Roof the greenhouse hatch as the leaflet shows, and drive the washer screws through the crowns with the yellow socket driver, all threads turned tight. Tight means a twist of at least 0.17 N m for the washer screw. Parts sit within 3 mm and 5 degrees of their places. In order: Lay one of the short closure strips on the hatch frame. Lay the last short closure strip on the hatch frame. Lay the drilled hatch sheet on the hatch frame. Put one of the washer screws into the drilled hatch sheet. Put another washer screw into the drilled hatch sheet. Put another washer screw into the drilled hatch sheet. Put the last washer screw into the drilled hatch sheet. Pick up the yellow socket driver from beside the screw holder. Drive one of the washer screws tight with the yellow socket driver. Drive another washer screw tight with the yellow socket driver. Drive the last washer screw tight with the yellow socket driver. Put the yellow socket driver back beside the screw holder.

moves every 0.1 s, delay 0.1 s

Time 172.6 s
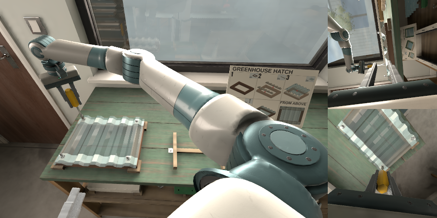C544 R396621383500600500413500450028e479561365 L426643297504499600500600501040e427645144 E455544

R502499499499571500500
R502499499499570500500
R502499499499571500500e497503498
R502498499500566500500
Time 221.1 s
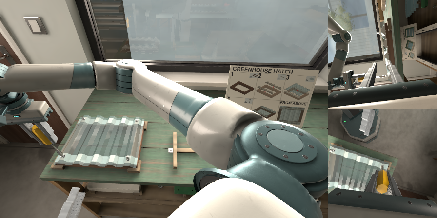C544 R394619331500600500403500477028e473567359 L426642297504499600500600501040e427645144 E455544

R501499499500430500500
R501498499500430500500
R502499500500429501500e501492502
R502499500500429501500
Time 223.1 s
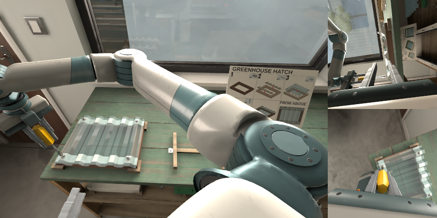C544 R394620331500600500550500586028e474559361 L426643297504499600500600501040e427645144 E455544

hold
hold
R502499500500523500500
R501499500500546500500e499502499
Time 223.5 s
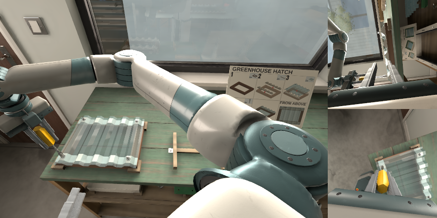C544 R394621331500600500549500587028e474560361 L426643297504499600500600501040e427645145 E455544

R501500500499565500500
R501500499499570500500e498501499
R501500499500571500500
R501500499500570500500
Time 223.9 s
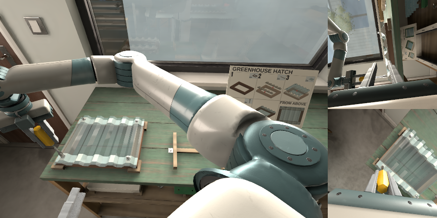C544 R394621331500600500591500542028e474561361 L426642297504499600500600501040e427645144 E455544

R501500499500570500500
R501500500499571500500
R501500500499571500500
R501500500499571500500e498506498
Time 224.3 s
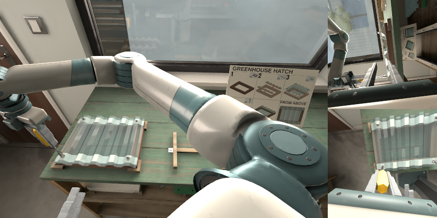C544 R394621331500600500592500461028e473562361 L426642297504499600500600501040e427645145 E455544

R501500500499571500500
R501500500499571500500
R501500500500571500500e498504498
R501500500500571500500
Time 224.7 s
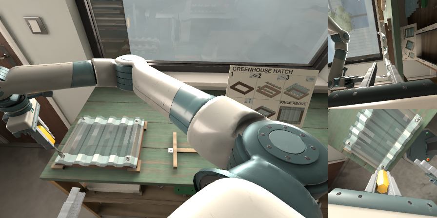C544 R394621331500600500533500405028e473564360 L426642297504499600500600501040e427645145 E455544

R501500500500571500500
R501500500499571500500
R501500500499571500500
R502500500499571500500e499509498
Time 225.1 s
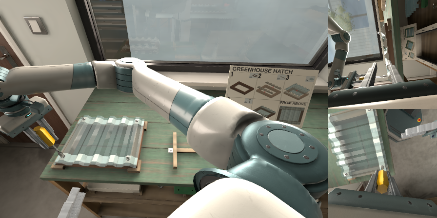C544 R394621331500600500451500413028e473566360 L426642297504499600500600501040e427645145 E455544

R502500500500571500500
R502499500500566500500
R502495500500539500500
R501492500500507500500
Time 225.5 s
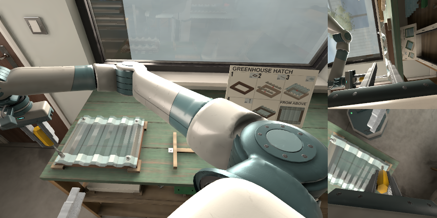C544 R394621331500600500403500477028e473569359 L426642297504499600500600501040e427645145 E455544

R501491500500471500500e499490501
R501494499500448500500e499489501
R501497499500435500500e501489502
R501498499500430500500
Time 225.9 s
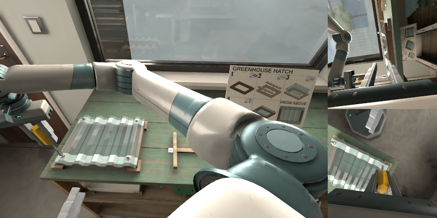C544 R394619331500600500407500463028e473567359 L426642297504499600500600501040e427645144 E455544

R501498500500429501500
R501498500500429501500
R502498499500430501500
R502499499501430500500
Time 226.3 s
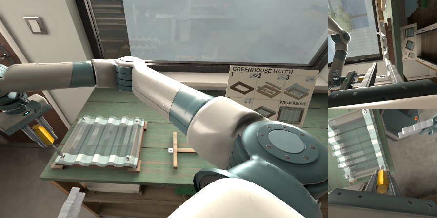C544 R394619331500600500464500407028e473565360 L426642297504499600500600501040e427645144 E455544

R502499499501429500500e500491501
R501499500501429500500
R501498500500429500500
R502498500500429500500
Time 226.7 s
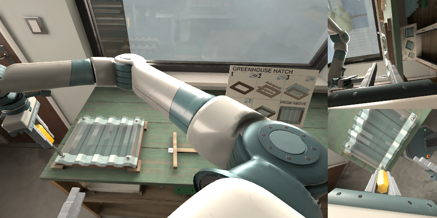C544 R394619331500600500545500411028e473562360 L426642297504499600500600501040e427645144 E455544

R502498500500429501500
R502499500500429501500
R501499500500429501500e501496501
R501499500500429500500
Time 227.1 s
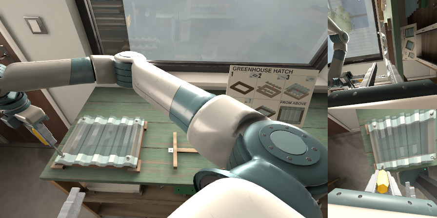C544 R394619331500600500597500474028e473561361 L426642297504499600500600501040e427645144 E455544

R501499500500429500500
R502499500500430500500
R502499500500430501500e500494501
R502499500500433501500
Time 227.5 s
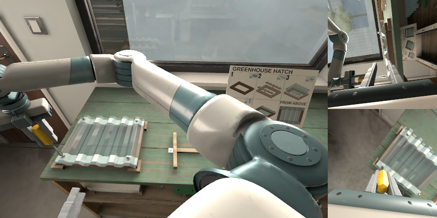C544 R394620331500600500584500554028e473560361 L426642297504499600500600501040e427645144 E455544

R501502500500452501500
R501506500
R501506500500492500500
hold
